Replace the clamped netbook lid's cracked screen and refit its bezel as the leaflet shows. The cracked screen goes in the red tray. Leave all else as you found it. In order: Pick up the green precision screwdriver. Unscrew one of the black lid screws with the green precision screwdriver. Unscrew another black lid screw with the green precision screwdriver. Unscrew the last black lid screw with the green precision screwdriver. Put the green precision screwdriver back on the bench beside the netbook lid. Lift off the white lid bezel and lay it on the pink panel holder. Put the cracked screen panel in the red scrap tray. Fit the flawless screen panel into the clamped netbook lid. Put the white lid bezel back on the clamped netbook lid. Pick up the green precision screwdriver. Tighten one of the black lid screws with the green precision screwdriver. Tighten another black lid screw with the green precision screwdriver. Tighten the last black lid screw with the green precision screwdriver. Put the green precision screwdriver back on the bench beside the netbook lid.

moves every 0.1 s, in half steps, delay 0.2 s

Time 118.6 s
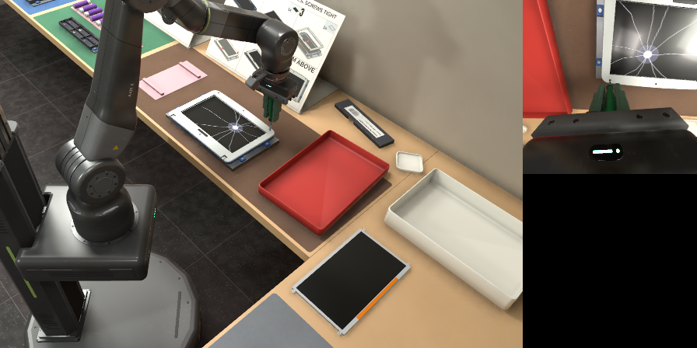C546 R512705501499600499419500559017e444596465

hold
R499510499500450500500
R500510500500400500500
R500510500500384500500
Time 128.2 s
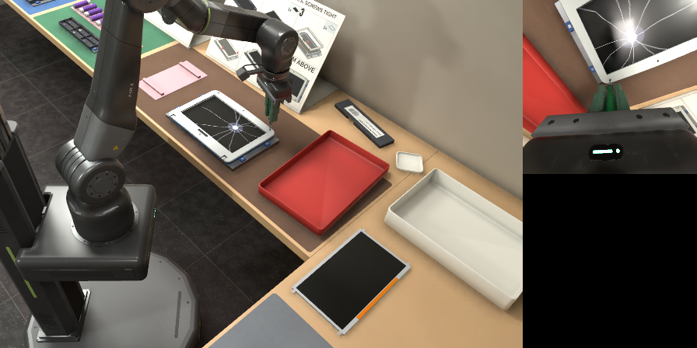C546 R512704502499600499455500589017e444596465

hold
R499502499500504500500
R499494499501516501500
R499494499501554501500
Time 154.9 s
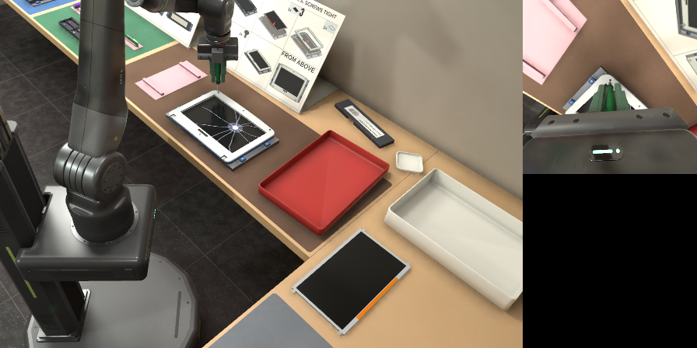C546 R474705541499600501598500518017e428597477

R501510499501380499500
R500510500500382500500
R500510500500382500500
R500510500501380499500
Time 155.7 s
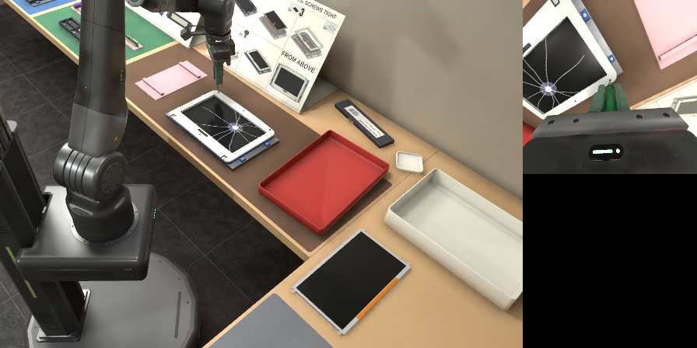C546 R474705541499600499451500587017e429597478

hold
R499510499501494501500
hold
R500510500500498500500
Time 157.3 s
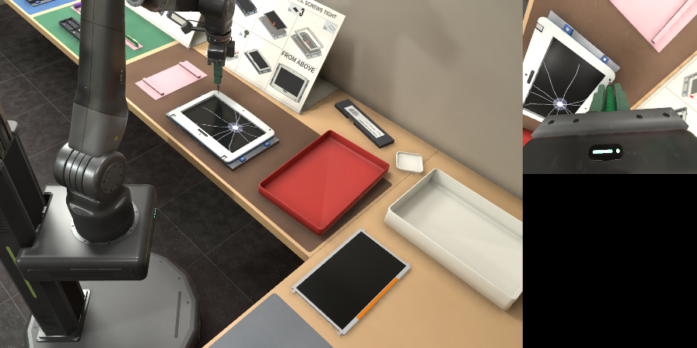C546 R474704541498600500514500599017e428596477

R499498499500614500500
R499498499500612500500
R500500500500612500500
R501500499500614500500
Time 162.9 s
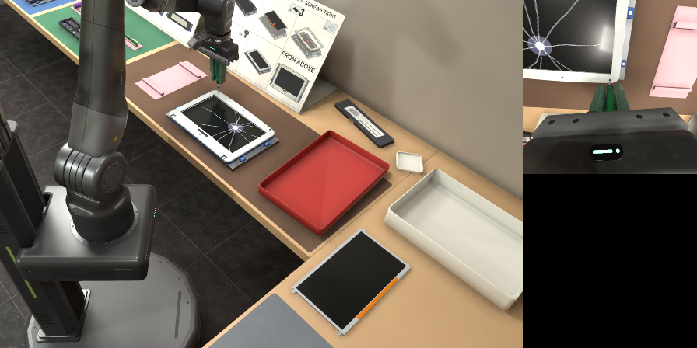C546 R474705541499600499420500560017e429597478

R499496499500518500500
R499494499500556500500
R499494499500594500500
R499496499500610500500
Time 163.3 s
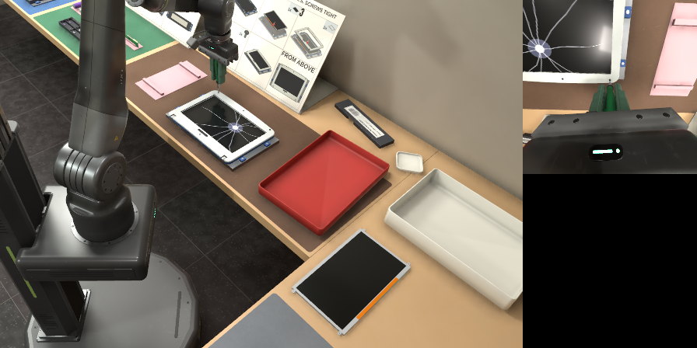C546 R474705541499600499424500565017e428597477

R499498499500612500500
R500500500500612500500
R500500500500614500500
R501498499500614500500
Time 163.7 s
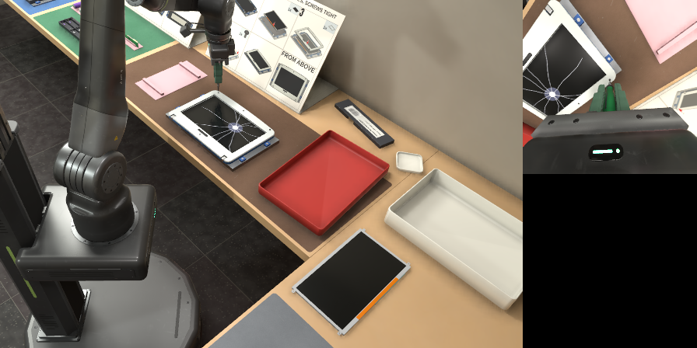C546 R473704541499600500492500600017e428596477

R500498497500614500500
R499498499500614500500
R500498500500612500500
R500500500500612500500
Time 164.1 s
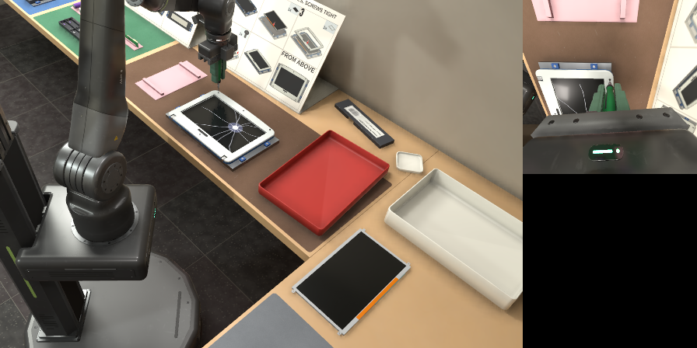C546 R474704541499600501579500561017e428596477

R501500499500614500500
R500498497500614500500
R500498497500614500500
R499500499500614500500
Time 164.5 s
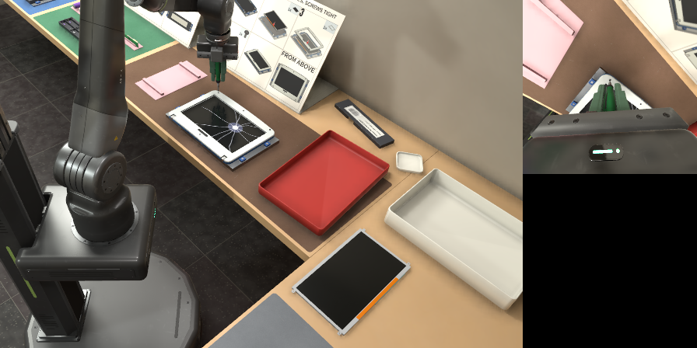C546 R474704541500600501598500478017e428596477

R500500497500614500500
R500498497501614499500
R500498497501614499500
R500498497501612501500
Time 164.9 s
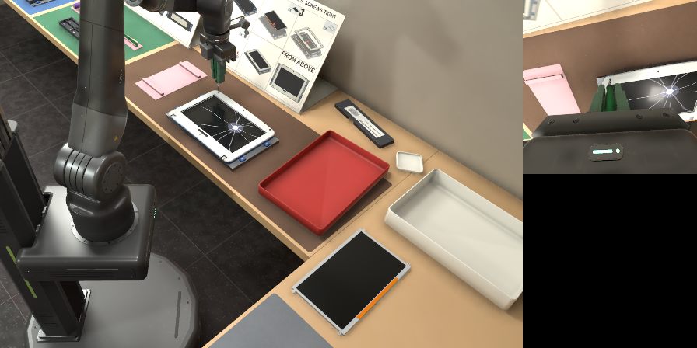C546 R474704541501600500546500411017e428596477

R501500499501612501500
R500500497500614500500
R500498497500614500500
R499498499500614500500
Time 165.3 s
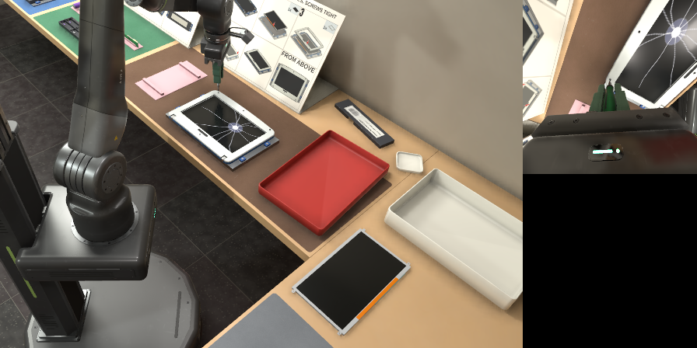C546 R474704541501600500461500408017e428596477

R499500499500614500500
R499500499500614500500
R500500497500606500500
R500506497500572500500
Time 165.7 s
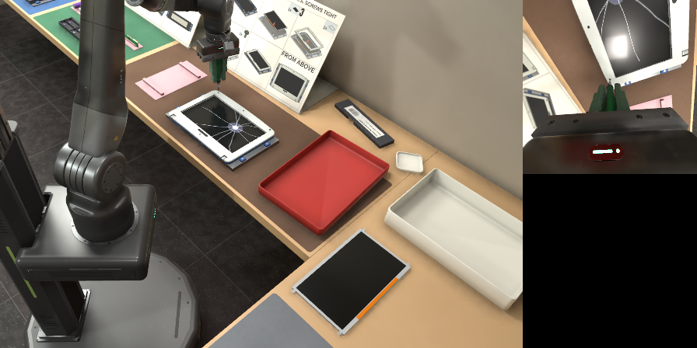C546 R474704541500600499404500472017e428597477

R499512499500536500500
R499510499
R499510499500502500500
hold
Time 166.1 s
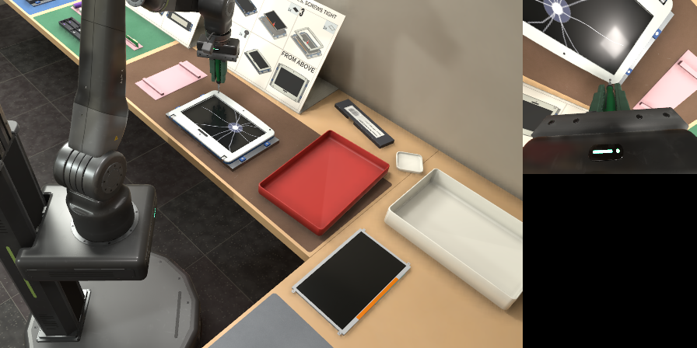C546 R474705541500600499402500518017e429597478

hold
R499510499500450500500
R500510497500400500500
R500510497500384500500
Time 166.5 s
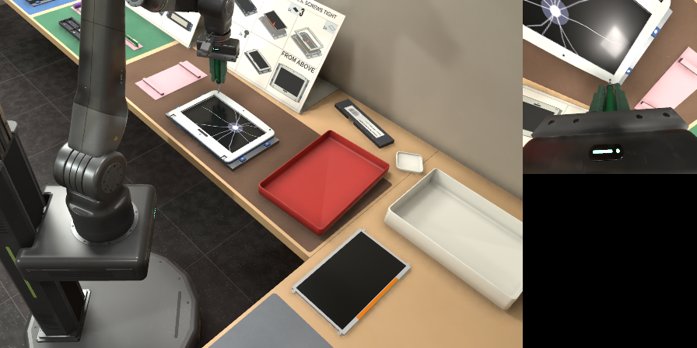C546 R474705541500600499401500513017e428597478

R500510497500382500500
R501510499499380501500
R501510499499380501500
R501510499500382500500
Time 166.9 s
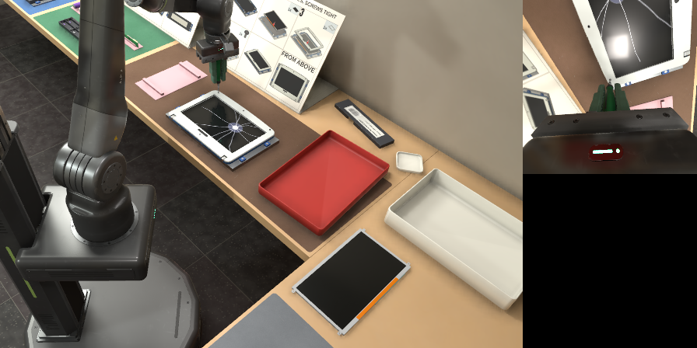C546 R474705541501600500419501441017e428597477

R500510500501382499500
R500510500500382497500
R500510500499380499500
R500510500500380500500
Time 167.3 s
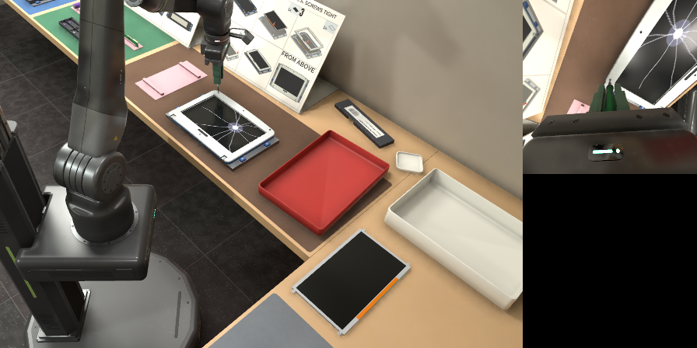C546 R474705541501600500507500400017e428596477

R501510499500382500500
R501510499501382499500
R500510500501380499500
R500510500501380499500
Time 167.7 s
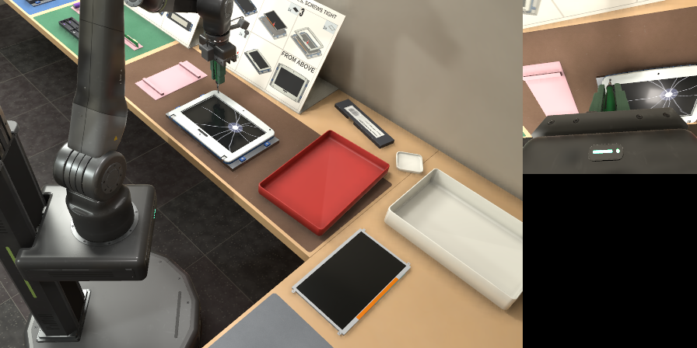C546 R474705541501600501582500443017e428596477

R500510500500382500500
R500510500500382500500
R500510500501382499500
R499510499501380499500
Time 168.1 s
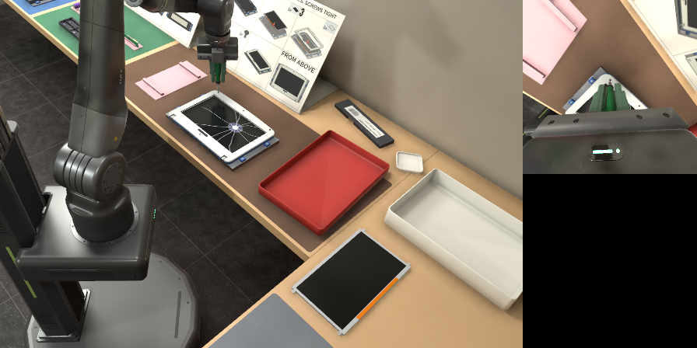C546 R474705541499600501596500529017e429597477

R499510499501380499500
R500510500501382501500
R500510500501382501500
R499510499500380500500
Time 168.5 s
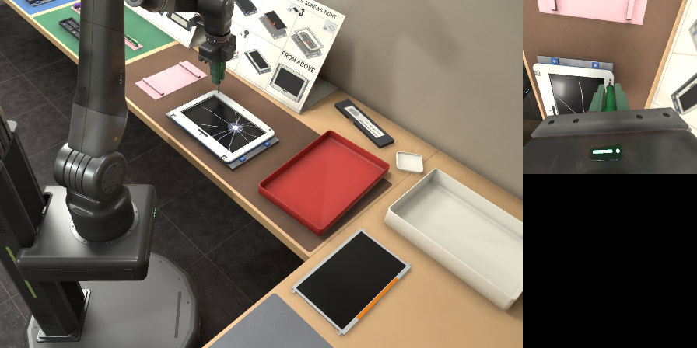C546 R474705541499600500537500593017e429597477

R499510499501380499500
R499510499501382501500
R500510500501390501500
R499510499500430500500
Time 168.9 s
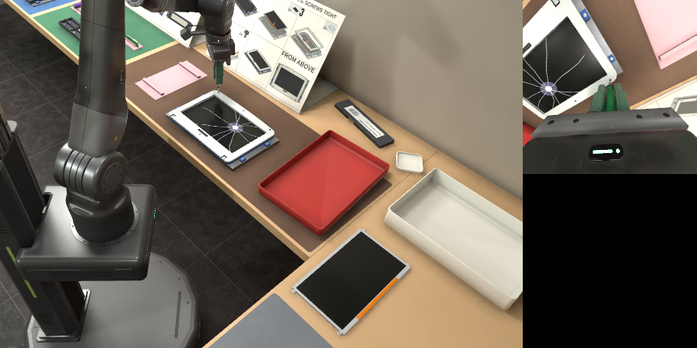C546 R474705541500600499451500587017e429597478

R499510499500474500500
hold
hold
hold
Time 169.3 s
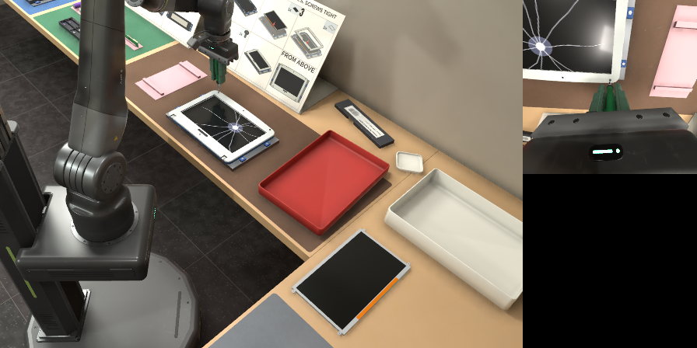C546 R474705541500600499420501560017e429597478

R499502499501504501500
R499496499501518501500
R499494499500556500500
R499494499500594500500
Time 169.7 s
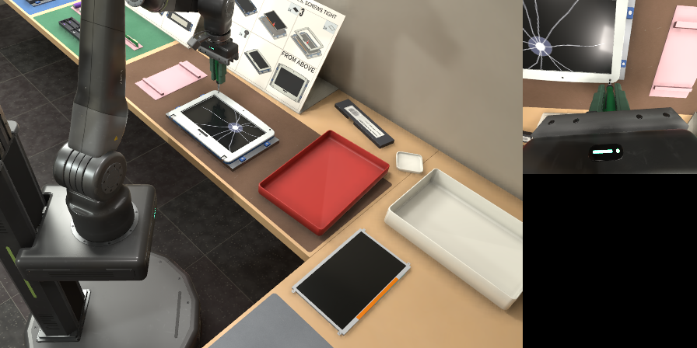C546 R474705541499600499422500563017e428597477

R499496499500610500500
R499498499500612500500
R499500499500612500500
R500500500500614500500
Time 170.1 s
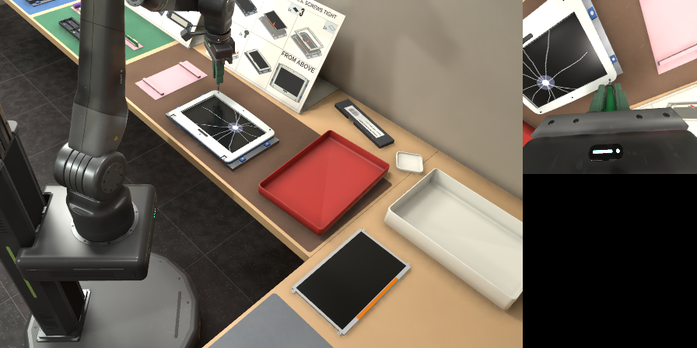C546 R473704541499600500482500598017e428596477

R500498500500614500500
R500498500500612500500
R500498500500614500500
R501500499500614500500
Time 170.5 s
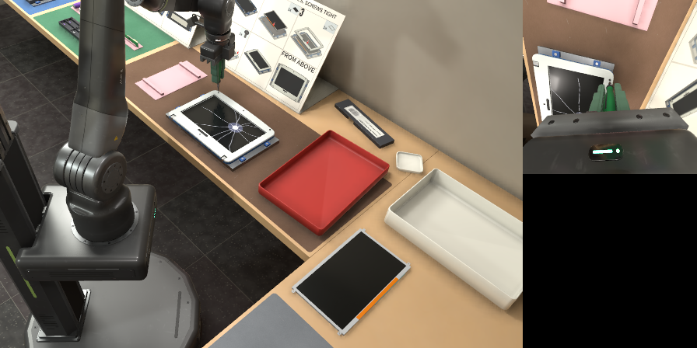C546 R473704541499600501555500583017e428596477

R500500497501614501500
R500498497501614501500
R500498497500612500500
R501500499500612500500
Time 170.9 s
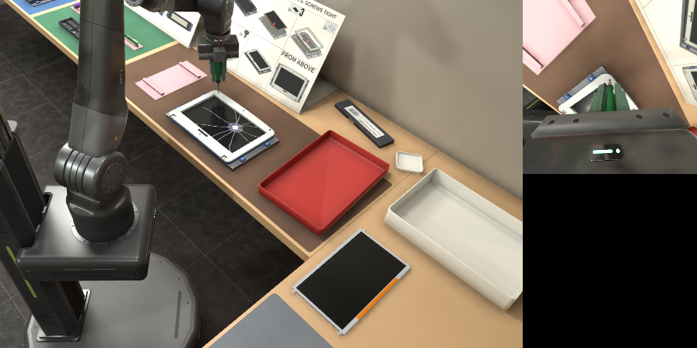C546 R474704541500600502600500500017e428596476

R501500499500614500500
R500498497500614500500
R499498499500614500500
R500498497501614501500
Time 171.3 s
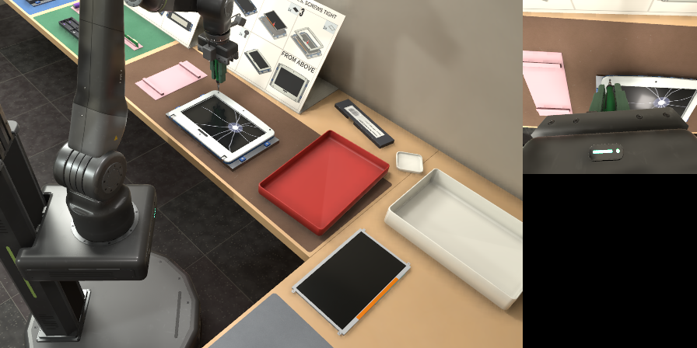C546 R474704541501600501572500431017e428596477

R500500497501614501500
R500498497500614500500
R500498497500614500500
R500498497500612500500
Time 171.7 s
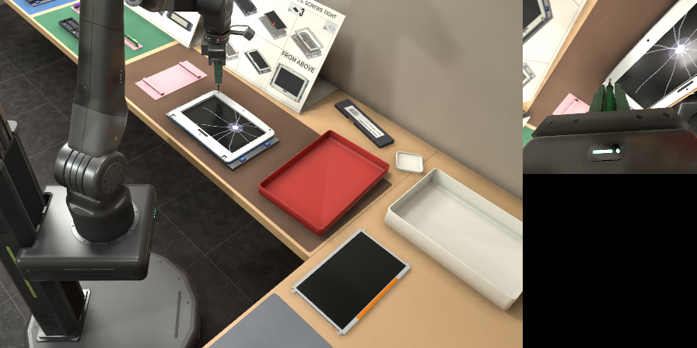C546 R474704541501600500492500400017e428596477

R500500497500612500500
R499500499500614500500
R497498497500614500500
R497500497500606500500
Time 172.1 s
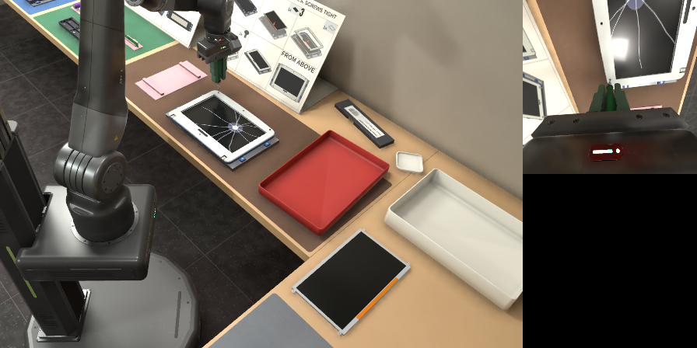C546 R474704541501600499413500451017e428597477

R500508497500572500500
R500514497500536500500
R499510499500514500500
hold
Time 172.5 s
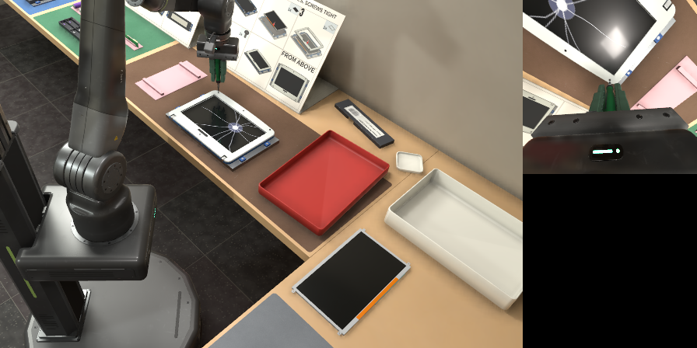C546 R474705541500600499401500515017e429597478

hold
hold
hold
R500510500500450500500
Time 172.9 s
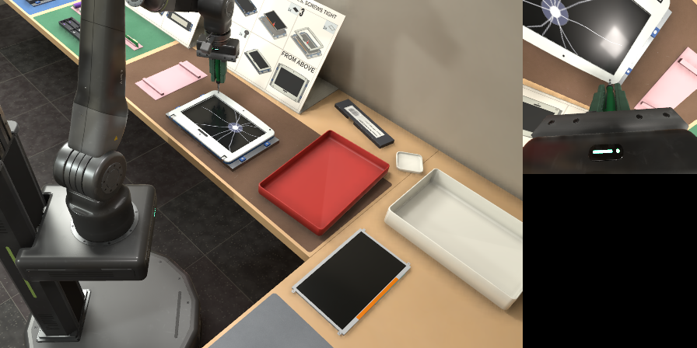C546 R474705541500600499402500518017e429597478

R501510499500400500500
R500510500500382500500
R500510500500380500500
R500510500500382500500
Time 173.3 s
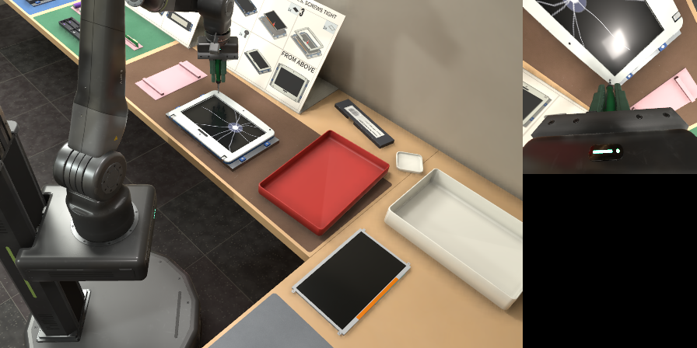C546 R474705541501600499404500471017e428597478

R500510500501382501500
R500510500501382501500
R500510500500382500500
R500510500500380500500
